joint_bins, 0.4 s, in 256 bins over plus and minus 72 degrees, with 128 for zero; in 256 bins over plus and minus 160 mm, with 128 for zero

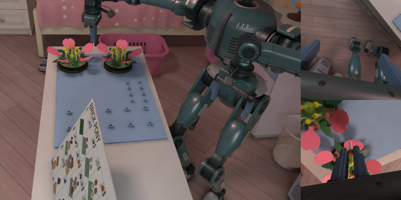R joints 76 71 -60 90 -94 107 -113, 446 -443 190, -1 1 -100, 75 66 0, 11. L joints 119 57 -101 110 -70 97 -127, 409 252 257, 0 0 -100, 0 -100 0, 110. Torso joints 361. Base. Camera 1157 624 858, -57 -55 -61, -74 66 10

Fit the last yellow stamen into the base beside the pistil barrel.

132 112 124 80 114 120 86 0 128 128 128 128 128 128 128 255 128 128 128 128
